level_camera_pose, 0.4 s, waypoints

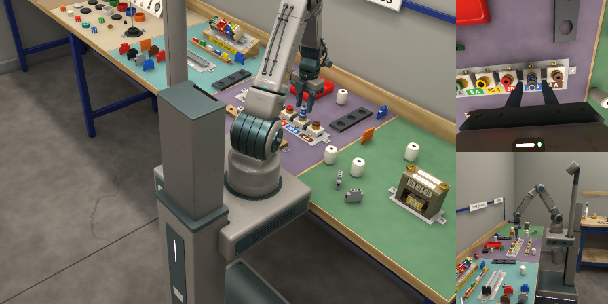R 292 881 1389, 1 100 0, 64 0 -76, 38. Base. Camera 968, 2 62 79, 100 -3 0
R573720597501600500564500424038 B500500500

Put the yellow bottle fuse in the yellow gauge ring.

R561712582
